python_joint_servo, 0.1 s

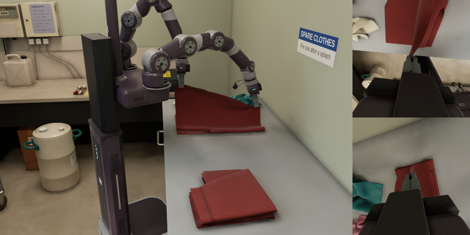R joints 0 69 5 58 -16 34 43, 652 -220 926, 24 -16 -96, -52 -85 1, 5. L joints -39 17 17 122 0 24 8, 301 1 1039, -1 0 -100, -52 -85 0, 4. Torso joints 810. Base. Camera -524 -1431 1534, 45 81 -38, 87 -49 -2
right.servo_j([-0.001, 1.204, 0.096, 1.009, -0.274, 0.602, 0.759])
right.gripper.move(0.005)
left.servo_j([-0.677, 0.295, 0.298, 2.130, -0.004, 0.426, 0.135])
left.gripper.move(0.004)
torso.move(0.810)
base.move(0.000, 0.000, 0.000)

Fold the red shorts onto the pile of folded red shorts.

right.servo_j([0.000, 1.202, 0.098, 1.011, -0.274, 0.597, 0.759])
right.gripper.move(0.004)
left.servo_j([-0.681, 0.295, 0.297, 2.129, -0.009, 0.429, 0.142])
base.move(0.002, 0.003, -0.001)
